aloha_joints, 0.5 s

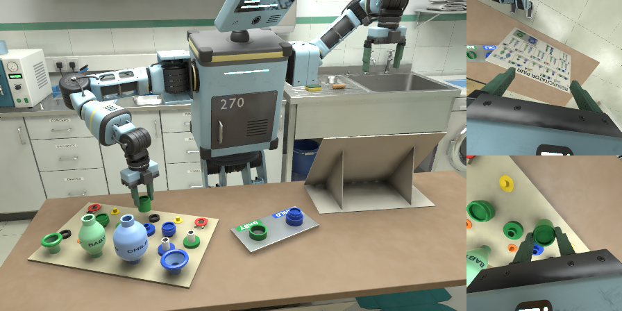R joints 102 89 -114 126 75 -71 11, 291 -421 80, 0 0 -100, -49 87 0, 42. L joints 8 130 23 104 133 -95 25, 338 391 465, 0 0 -100, 0 100 0, 110. Torso joints 503. Base. Camera 1298 -424 700, -86 27 -43, 30 95 -1
[0.147, 2.262, 0.393, 1.820, 2.321, -1.661, 0.443, 1.00, 1.772, 1.547, -1.991, 2.205, 1.314, -1.243, 0.187, 0.38, 0.503, 0.000, 0.000, 0.000]

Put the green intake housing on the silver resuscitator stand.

[0.148, 2.262, 0.394, 1.820, 2.321, -1.662, 0.443, 1.00, 1.831, 1.130, -2.010, 2.116, 1.391, -1.235, 0.494, 0.29, 0.503, 0.000, 0.000, 0.000]
